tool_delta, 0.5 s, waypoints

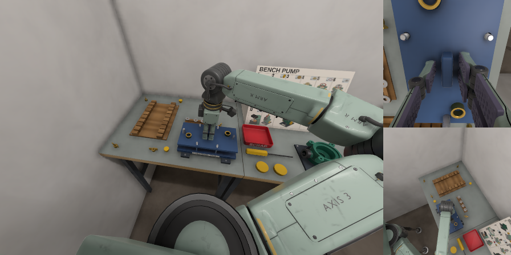R 73 422 356, 0 100 0, -16 0 -99, 32. Base. Camera 519, 0 74 67, 100 0 0

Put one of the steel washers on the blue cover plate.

R500487467500500499500 B500500500
